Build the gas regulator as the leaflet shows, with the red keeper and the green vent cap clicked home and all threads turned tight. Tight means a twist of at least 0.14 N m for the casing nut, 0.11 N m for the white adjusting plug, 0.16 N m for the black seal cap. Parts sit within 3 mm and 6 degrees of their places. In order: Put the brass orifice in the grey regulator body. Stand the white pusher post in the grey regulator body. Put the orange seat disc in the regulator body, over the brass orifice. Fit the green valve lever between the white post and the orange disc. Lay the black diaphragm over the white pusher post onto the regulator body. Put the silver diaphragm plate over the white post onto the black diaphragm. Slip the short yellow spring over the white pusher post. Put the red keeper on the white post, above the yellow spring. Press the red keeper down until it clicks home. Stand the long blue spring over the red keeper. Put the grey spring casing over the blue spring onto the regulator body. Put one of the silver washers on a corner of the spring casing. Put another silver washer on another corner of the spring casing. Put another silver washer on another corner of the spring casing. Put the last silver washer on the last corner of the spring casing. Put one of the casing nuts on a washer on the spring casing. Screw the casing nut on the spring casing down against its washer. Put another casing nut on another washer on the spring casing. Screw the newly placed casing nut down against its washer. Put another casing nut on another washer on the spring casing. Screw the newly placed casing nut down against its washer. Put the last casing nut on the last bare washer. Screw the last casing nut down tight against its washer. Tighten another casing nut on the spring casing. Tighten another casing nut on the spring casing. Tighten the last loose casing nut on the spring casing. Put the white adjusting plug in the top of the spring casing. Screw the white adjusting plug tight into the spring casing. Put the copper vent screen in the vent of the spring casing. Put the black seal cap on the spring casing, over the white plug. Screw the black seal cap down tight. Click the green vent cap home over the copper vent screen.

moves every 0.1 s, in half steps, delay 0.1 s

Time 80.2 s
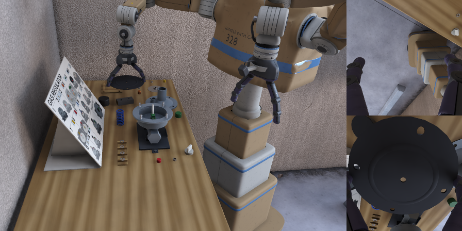C530 R458645577499600500588501547126t500413638i500584640e474555626 L564597441500600500437500577126t500575646i500426647e618517447

R566470392499460498500e502462397
R567468393500460500500e507470397
R566468395500462500500e516474395
R566470395499462498500
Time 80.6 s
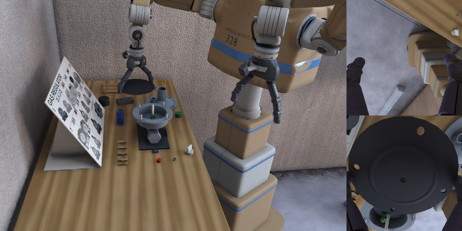C530 R471639553499600500570501572126t500413638i500584640e474548605 L564597441500600500437500577126t500575646i500426647e618517447

R564470393499460498500
R564474396500460500500
R561490401500464500500
R552510416499468498500
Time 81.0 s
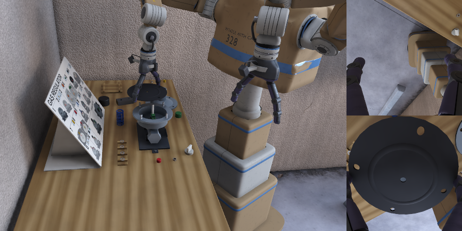C530 R485634530500600500546500589126t500413638i500584640e481544583 L564597441500600500437500577126t500575646i500426647e618517447

R532528452497480500500
R510536487
R500526503
hold
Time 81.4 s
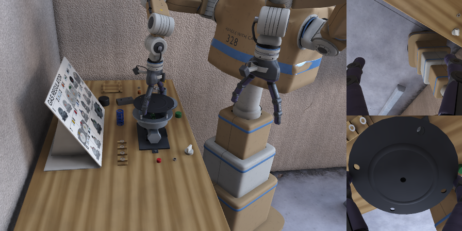C530 R491640520500600500535500594126t500413638i500584640e487548570 L564597440500600500437500577126t500575646i500426647e618517447

hold
hold
hold
hold
R501498504t500534511i500451510
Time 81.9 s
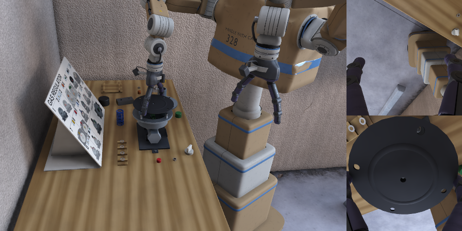C530 R490641520500600499535501594126t500413638i500584640e487549570 L564597441500600500437500577126t500575646i500426647e618517447

R500498506
R500498506
R500498506
hold
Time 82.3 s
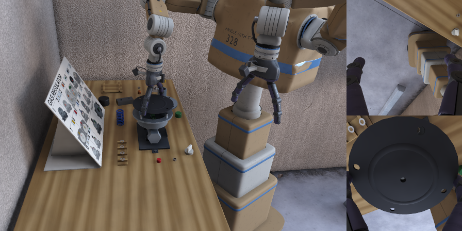C530 R490641521500600499535501594126t500413638i500584640e486549571 L564597441500600500437500577126t500575646i500426647e618517447

hold
R501498502
R501502502
R501506502498500501500
R498508501
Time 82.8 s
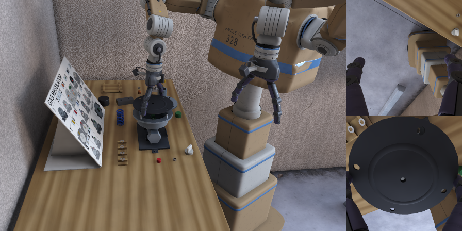C530 R490642521500600499535501594126t500413638i500584640e486549571 L564597441500600500437500577126t500575646i500426647e618517447

R500508503
R500508503
R501508504
R503508503
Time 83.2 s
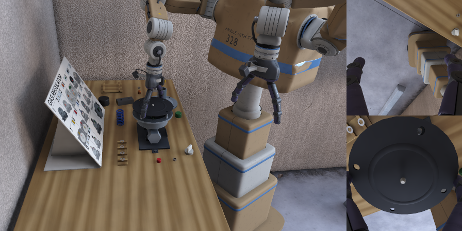C530 R490644521500600499535501594126t500413638i500584640e486551571 L564597441500600500437500577126t500575646i500426647e618517447

R503510503
R500510503
R500508503
R501508502
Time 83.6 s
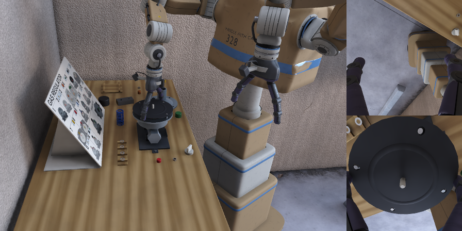C530 R490647521500600499535501594126t500413638i500584640e486553570 L564597441500600500437500577126t500575646i500426647e618517447

R503508503
R501508504
R501508504
R501508502
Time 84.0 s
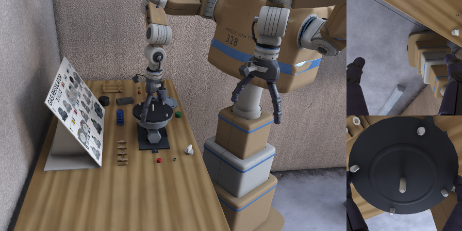C530 R490649521500600499535501594126t500413638i500584640e486554570 L564597441500600500437500577126t500575646i500426647e618517447

hold
R501496504
hold
hold
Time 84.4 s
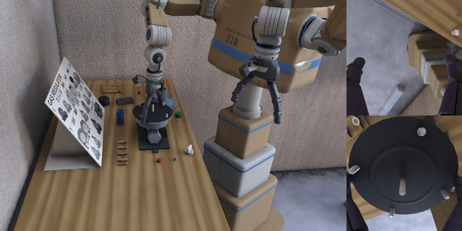C530 R490650521499600499535502594126t500413638i500584640e486555570 L564597441500600500437500577126t500575646i500426647e618517447

R503498503
hold
hold
Rt500522509i500469510
Rt500505502i500493503
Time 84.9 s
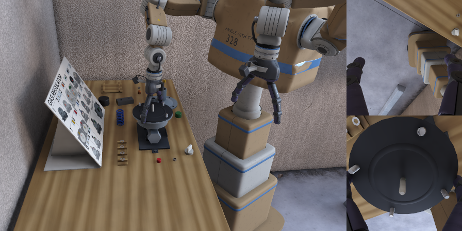C530 R490650521499600498535502594126t500413638i500584640e486555570 L564597441500600500437500577126t500575646i500426647e618517447

Rt500499499i500501499
Rt500497497i500503497
Rt500493494i500507496
Rt500490492i500513493
Rt500494496i500508496
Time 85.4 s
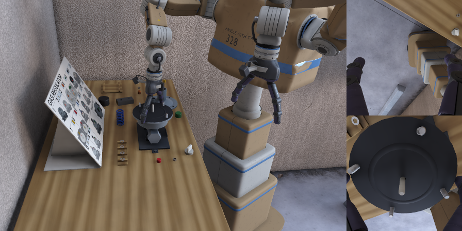C530 R490650521500600499535501594126t500407633i500590636e486555570 L564597441500600500437500577126t500575646i500426647e618517447

Rt500499499i500503498
Rt500502501
Rt500502501
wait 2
R501492502
R503472503
R501448510500502500500
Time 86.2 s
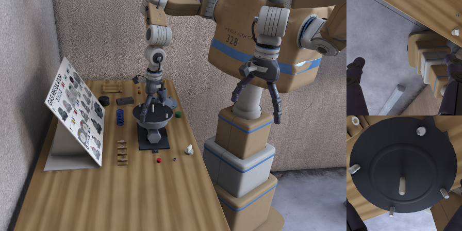C530 R490649521500600499535501594126t500404631i500595633e486554570 L564597441500600500437500577126t500575646i500426647e618517447

R494424526500508500500
R480418551500518500500e481444552
R459444585500534500500e469452581
R444480607502544499500e464478596
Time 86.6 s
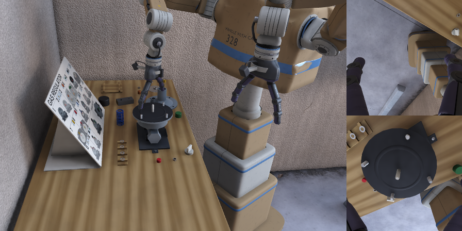C530 R488635526499600498542502591126t500404631i500595633e483545577 L564597440500600500437500577126t500575646i500426647e618517447

R436494617502548499500
R433498619502550499500
R438500615502550499500
R438500615502550499500
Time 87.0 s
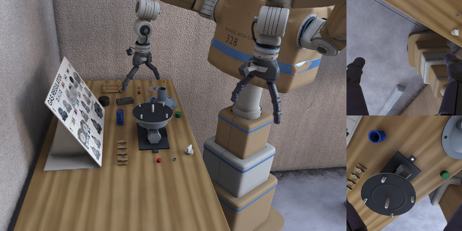C530 R474633550499600498570502571126t500404631i500595633e476543601 L564597441500600500437500577126t500575646i500426647e618517447

R436498617502550499500
R438498615503548500500
R438500615503548500500e510512580
R439500614501548502500e514512569
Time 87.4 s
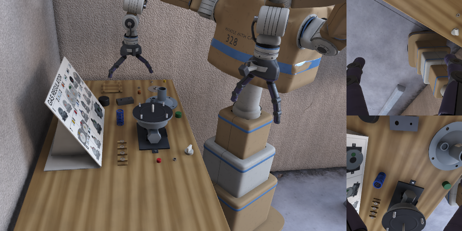C530 R462633572500600499590501544126t500404631i500595633e476546624 L564597441500600500437500577126t500575646i500426647e618517447

R436498617501550502500e516512562
R438498613500548500500
R437496614500550500500
R440498611503548500500
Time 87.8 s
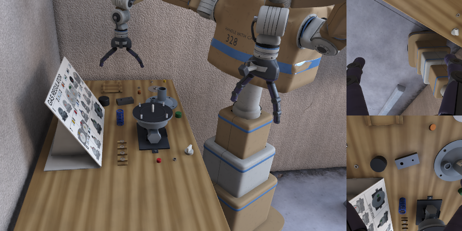C530 R446634600500600499600500504126t500404631i500595633e480549640 L564597441500600500437500577126t500575646i500426647e618517447

R441498607504546502500
R447502595504540502500
R465514561501526502500
R485522529501512502500
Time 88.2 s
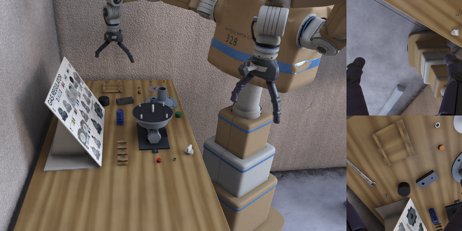C530 R434634623501600499596499471126t500404631i500595633e481552643 L564597441500600500437500577126t500575646i500426647e618517447

R495514510503504503500
R500500500
hold
hold
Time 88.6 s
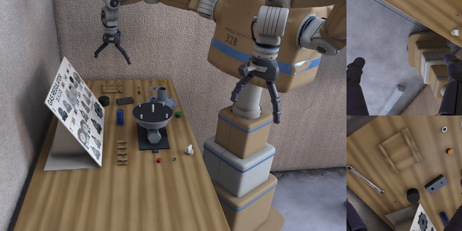C530 R431638627500600500594500465126t500404631i500595633e480553643 L564597441500600500437500577126t500575646i500426647e618517447

hold
hold
R505496496
R506496495
hold
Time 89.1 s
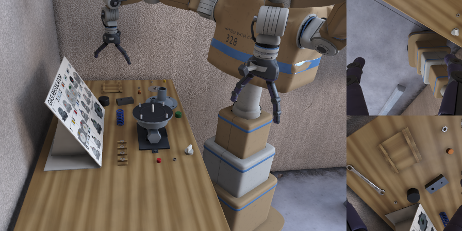C530 R431638627500600500594500465126t500404631i500595633e480553643 L564597441500600500437500577126t500575646i500426647e618517447

hold
R504496499t500500501
Rt500502503i500497502
Rt500509508i500491507
Rt500516511i500484511
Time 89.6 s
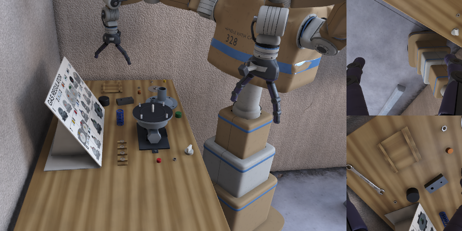C530 R432638626500600500594500465126t500406633i500594634e480553643 L564597441500600500437500577126t500575646i500426647e618517447

Rt500517511i500482511
Rt500512507i500486508
hold
hold
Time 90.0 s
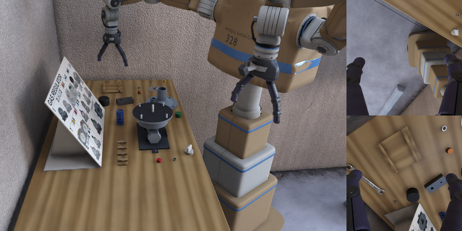C530 R432638626500600500594500465126t500424645i500576646e480553643 L564597441500600500437500577126t500575646i500426647e618517447

hold
hold
B502505493
B507515481
B513527467
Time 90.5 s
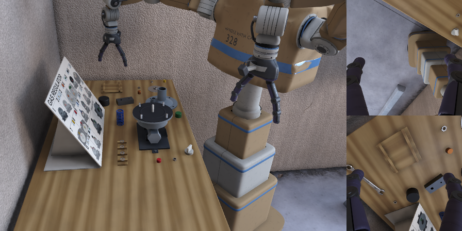C530 R432638627500600500594500465126t500425646i500574647e481553643 L563597441500600500437500578126t500575646i500426647e617517446

B518537454
B522545443
B525551436
B528555430
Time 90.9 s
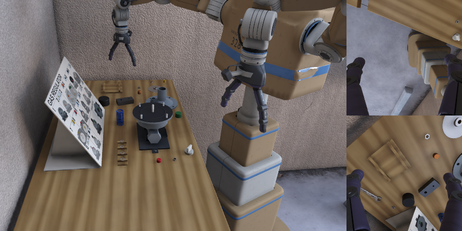C530 R446638631500600500588500453126t500425646i500574647e496553640 L551597429500600500448500585126t500575646i500426647e606518427

B529556428
B529556428
B526551435
B523546442
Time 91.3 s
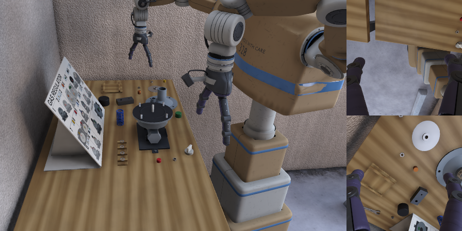C530 R469638634500600500576500435126t500425646i500574647e520553633 L529597415500600500467500594126t500575646i500426647e581517402

B519539451
B514529463
B508517479
hold
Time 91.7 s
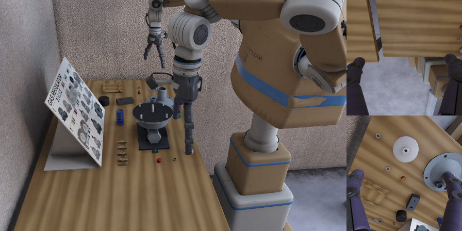C530 R485637633500600500565500424126t500425646i500574647e536553625 L511597407500600500482500598126t500575646i500426647e562517387

hold
hold
hold
hold
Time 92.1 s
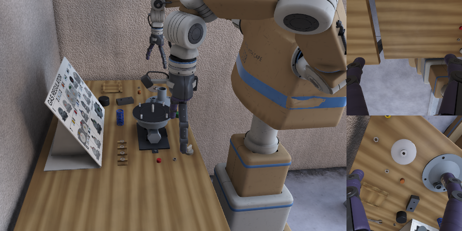C530 R486638634500600500564500424126t500425646i500574647e537553624 L510597408500600500483500599126t500575646i500426647e560517386

hold
hold
hold
R503498497t500502500i500498500
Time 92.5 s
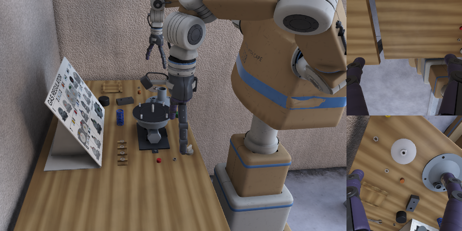C530 R486638634500600500565500424126t500425646i500574647e537553624 L510597407500600500483500599126t500575646i500426647e560517386

R503502497t500512500i500488500
R503504497t500512500
R503504497t500511500i500490499
R503506497t500507500i500490499
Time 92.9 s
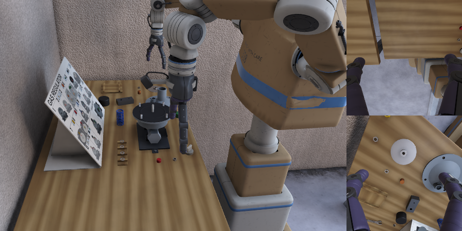C530 R486639634500600500565500424117t500433646i500566647e537554624 L510597407500600500483500599126t500575646i500426647e560517386

R503510497t500506500i500489500
R503514497500498500500t500505500i500488500
R503516497t500506500i500488498
R503518497t500507500i500488494
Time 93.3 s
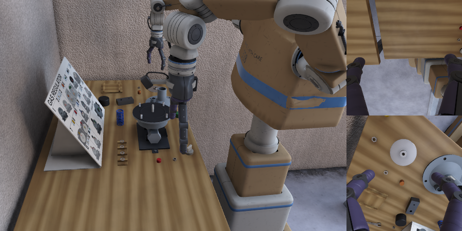C530 R486642633500600500565500424091t500444646i500551647e536555624 L510597407500600500483500599126t500575646i500426647e560517386

R503520497t500508500i500487488
R503522497t500508499i500487486
R502524499t500508496i500489490
R503528500t500508492i500491495
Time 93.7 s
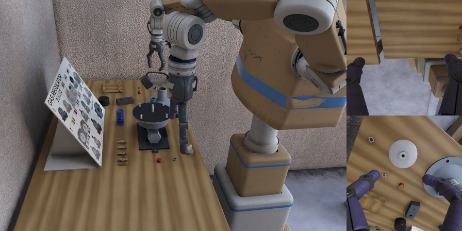C530 R486647633500600500565500424064t500453646i500534635e535557623 L510597407500600500483500599126t500575646i500426647e560517386

R506528500t500509490i500498499
R506528500t500512488i500497500
R503528500t500510492
R503528500t500507495
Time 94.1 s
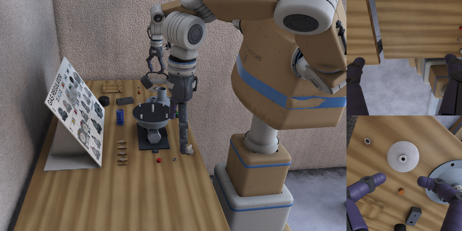C530 R486654634500600500565500424044t500466635i500527631e534560623 L510597407500600500483500599126t500575646i500426647e560517386

R504528499501502502500t500502501
R504526499t500499503i500491497
R504526499t500495502i500499500
R503524500t500503498i500501500
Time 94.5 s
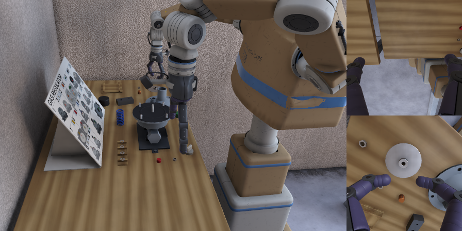C530 R487661634500600500565500424036t500471632i500524630e533564622 L510597407500600500483500599126t500575646i500426647e560517386

R503522500i500504501
R504518499
R504516499
R503512500
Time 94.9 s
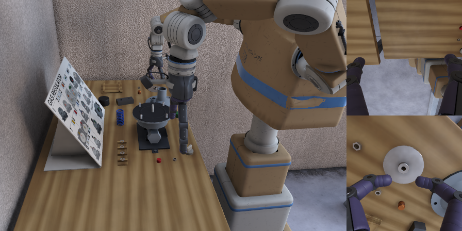C530 R487667634500600500565500424034t500474630i500524630e532567621 L510597407500600500483500599126t500575646i500426647e560517386

R502510499
R503508497
R503506497
R502504499
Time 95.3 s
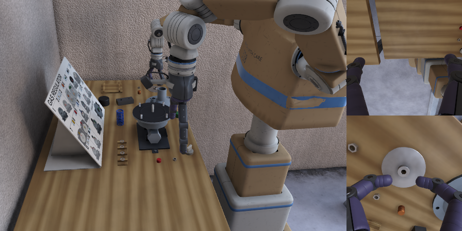C530 R487670634500600500565500424034t500474630i500525630e531569620 L510597407500600500483500599126t500575646i500426647e560517386

R502502499
hold
hold
hold
